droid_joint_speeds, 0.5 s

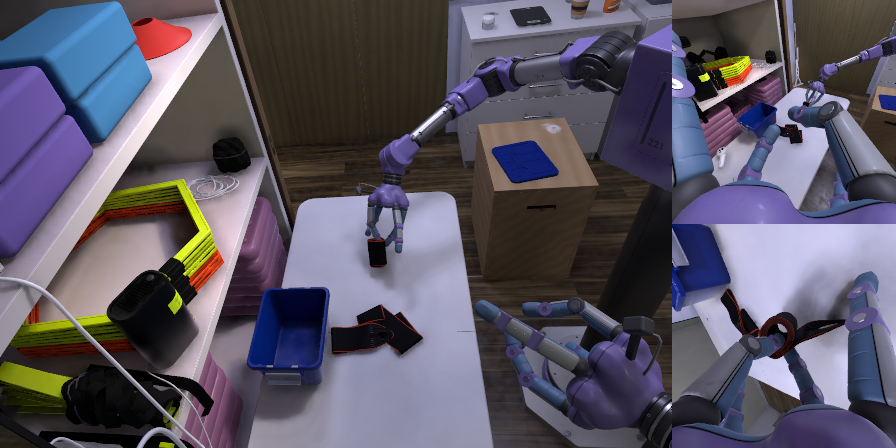R joints -16 65 91 109 -50 -168, 551 -527 93, 54 35 -77, -84 33 -43, 4, tips 0 -12 181, 123 0 175, -2 12 181, -116 0 177. L joints 57 10 65 133 -124 113, 717 98 535, 0 -98 -19, -79 -12 60, 24, tips 0 22 179, 146 0 157, 0 -22 179, -146 0 157. Camera 1078 303 1140, -30 -66 -69, -83 54 -15

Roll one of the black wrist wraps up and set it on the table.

[-0.05, -0.08, 0.15, -0.34, -0.04, 0.29, 1.00, 0.000, 0.000, 0.000, 0.000, 0.000, 0.000, 0.000, 0.000, 0.000, 0.000, 0.000, 0.000, 0.00, 0.00, 0.00, 0.00, 0.00, 0.00, 0.88, 0.000, 0.000, 0.000, 0.000, 0.000, 0.000, 0.000, 0.000, 0.000, 0.000, 0.000, 0.000]
